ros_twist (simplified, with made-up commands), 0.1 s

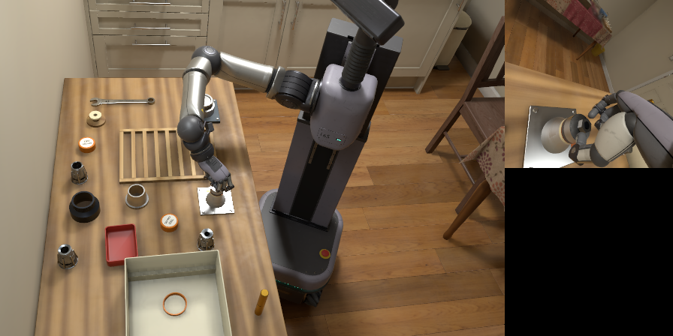R 427 -270 75, 0 0 -100, 29 96 0, 16, tips 14 19 90, 14 59 91, 5 36 62, -8 33 55. Base. Camera 1262 -54 1164, -65 -10 -75, -30 94 13

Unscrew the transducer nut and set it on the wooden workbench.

twist: {linear: {x: 0.000, y: 0.000, z: 0.000}, angular: {x: 0.00, y: 0.00, z: 0.00}}
gripper: {position: 0.016}
thumb: {thumb_x: 0.000, thumb_y: 0.000, thumb_z: 0.000}
index: {index_x: 0.000, index_y: 0.000, index_z: 0.000}
middle: {middle_x: 0.000, middle_y: 0.000, middle_z: 0.000}
ring: {ring_x: 0.000, ring_y: 0.000, ring_z: 0.000}
cmd_vel: {linear: {x: 0.000, y: 0.000}, angular: {z: 0.00}}
